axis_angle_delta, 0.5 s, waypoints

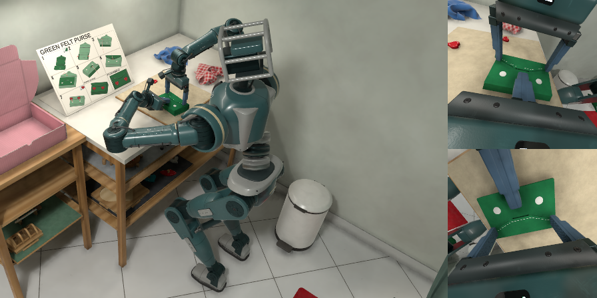R 401 -80 55, 0 1 -100, 99 -17 0, 110. L 409 -25 54, -13 -91 -39, -99 14 -1, 0. Base. Camera -572 1257 1154, 34 -69 -64, -82 -55 14

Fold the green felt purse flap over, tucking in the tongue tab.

right position: 0.0 -0.8 1.4; rotation: -0.02 -0.10 -1.00 2.8; gripper: 7.0
left position: 0.2 0.9 1.7; rotation: 1.00 -0.02 -0.09 5.3; gripper: 0.0
base: 0.0 0.0 0.0
